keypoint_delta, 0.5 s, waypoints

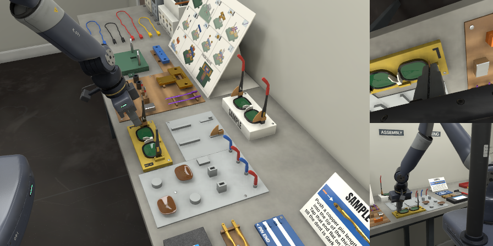R -160 617 788, 30 95 11, -34 0 94, 1. Base. Camera 657, -2 62 78, 100 3 0

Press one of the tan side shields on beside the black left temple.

R501499500502501486493501510 B500500500
